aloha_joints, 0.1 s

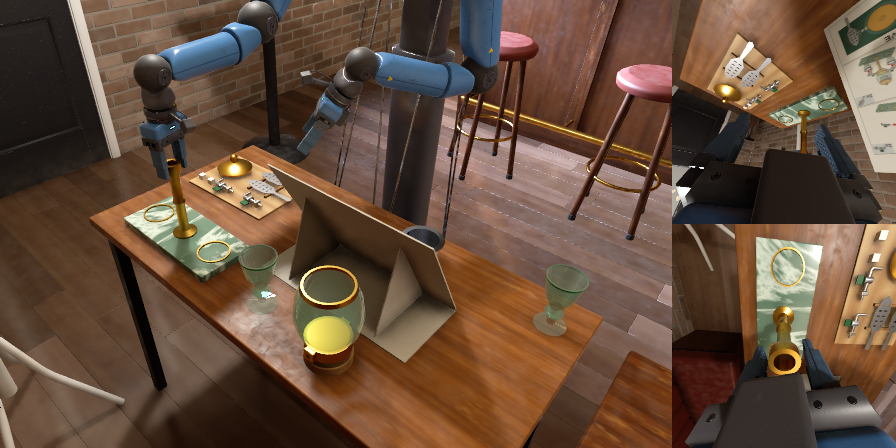R joints -6 39 51 0 -91 80, 651 -154 948, 0 0 -100, -96 -28 0, 51. L joints -27 -18 125 13 -75 156, 371 9 979, 36 -43 -83, 78 62 1, 94. Torso joints 801. Base. Camera 1165 813 1551, -60 -53 -59, -67 74 2
[-0.478, -0.313, 2.175, 0.231, -1.311, 2.719, 1.00, -0.108, 0.681, 0.894, 0.000, -1.580, 1.397, 0.55, 0.801, 0.000, 0.000, 0.000]

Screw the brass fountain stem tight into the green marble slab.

[-0.478, -0.313, 2.175, 0.231, -1.311, 2.719, 1.00, -0.108, 0.683, 0.894, 0.001, -1.581, 1.397, 0.32, 0.801, 0.000, 0.000, 0.000]
